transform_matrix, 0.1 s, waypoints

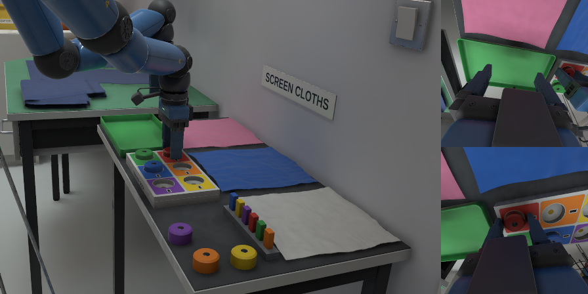R 475 219 40, 0 0 -100, 2 -100 0, 54. L 492 407 130, 0 0 -100, 0 -100 0, 94. Base. Camera 127 -882 472, 38 86 -34, 92 -38 7
right matrix: 1.000 0.016 -0.002 0.475 0.016 -1.000 0.002 0.219 -0.002 -0.002 -1.000 0.040; gripper: 0.054
left matrix: 1.000 0.000 0.000 0.492 0.000 -1.000 0.000 0.407 0.000 0.000 -1.000 0.130; gripper: 0.094
base: 0.000 0.000 0.000

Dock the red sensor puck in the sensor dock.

right matrix: 1.000 0.000 0.000 0.475 0.000 -1.000 0.000 0.219 0.000 0.000 -1.000 0.040; gripper: 0.057
left matrix: 1.000 0.000 0.000 0.491 0.000 -1.000 0.000 0.407 0.000 0.000 -1.000 0.130
base: 0.000 -0.001 0.000
